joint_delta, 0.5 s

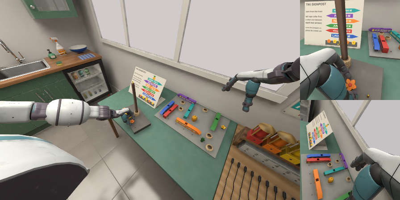R joints 77 59 -50 121 69 -81 30, 623 -213 434, 0 -1 -100, 91 42 0, 119, tips 21 -14 152, 30 130 154, 6 130 155. L joints 52 80 -80 113 34 -16 81, 530 355 64, 3 -49 -87, -100 -9 1, 22, tips 22 -29 153, 23 -86 154, 8 -56 79. Torso joints 547. Base. Head 22 43. Camera 134 31 752, 68 27 -68, 37 -93 0

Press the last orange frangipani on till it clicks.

Rt500500500i500500500m500500500 L508507498508514496489509t500506500i499493500m500502510 B500500500
